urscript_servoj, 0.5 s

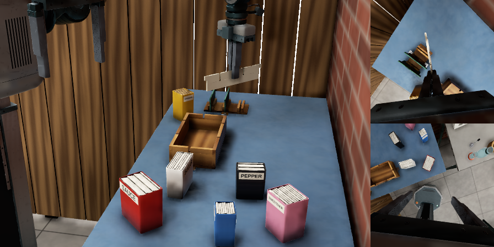R joints 111 20 -79 114 -64 98 -82, 442 -22 346, 0 0 -100, 0 -100 0, 128. L joints 13 110 -31 108 105 -68 84, 386 635 151, 0 -1 -100, 97 -23 0, 3. Torso joints 724. Base. Camera 1239 -597 627, -60 70 -40, 76 65 0
servoj([1.9352, 0.3472, -1.3778, 1.9831, -1.1240, 1.7111, -1.4394]) # right
rq_move(0) # right
servoj([0.2240, 1.9263, -0.5359, 1.8896, 1.8333, -1.1941, 1.4712]) # left
rq_move(249) # left
set_torso([0.724])
set_base([0.000, 0.000, 0.0000])

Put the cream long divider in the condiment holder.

servoj([0.0504, 1.8047, -0.1631, 2.0549, 1.7443, -1.3810, 0.9085]) # left
rq_move(255) # left
set_base([0.000, 0.000, -0.0004])
